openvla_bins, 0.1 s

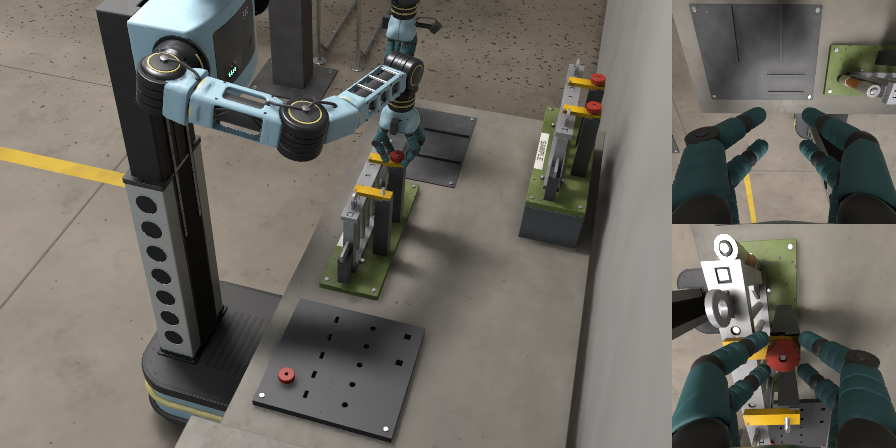R 140 -157 1827, 0 74 67, 94 23 -25, 27, tips 19 -22 131, 19 22 131, -19 22 131, -19 -22 131. L 157 -392 1976, -1 73 68, -31 65 -70, 33, tips 19 24 131, 19 -25 131, -19 -24 131, -19 24 131. Base. Camera 1319, 0 -73 -68

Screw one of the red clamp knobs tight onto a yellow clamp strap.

128 128 128 128 106 107 43 128 128 128 128 128 128 128 128 128 128 128 128 128 128 128 128 128 128 74 128 128 128 128 128 128 128 128 128 128 128 128 128 128 128
